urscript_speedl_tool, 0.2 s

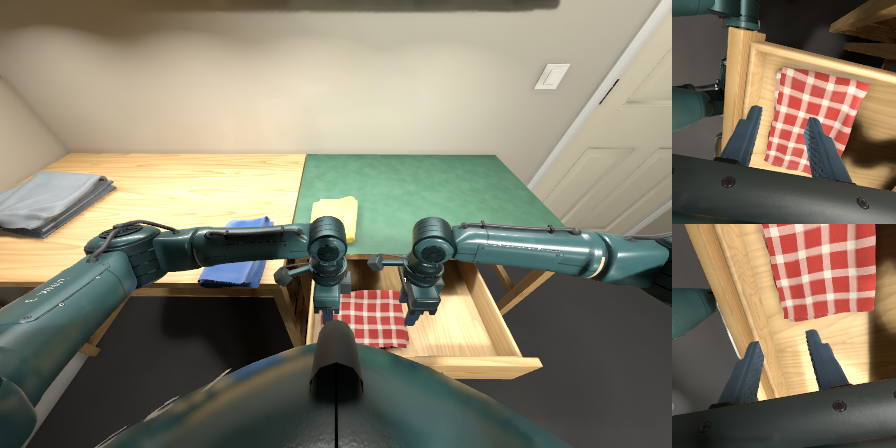R 157 490 222, 0 99 -11, 1 11 99, 43. L -17 491 223, -1 99 -12, 2 12 99, 43. Base. Head 0 45. Camera 1315, 0 71 71, 100 0 0

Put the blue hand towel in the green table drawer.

speedl(in_tool([0.041, 0.052, -0.089, -0.14, 0.00, 0.00]), a=5) # right
rq_move(155) # right
speedl(in_tool([0.068, 0.035, -0.092, -0.11, 0.02, 0.59]), a=5) # left
rq_move(155) # left
set_base([0.000, 0.000, 0.00])
set_head([0.00, 0.00])
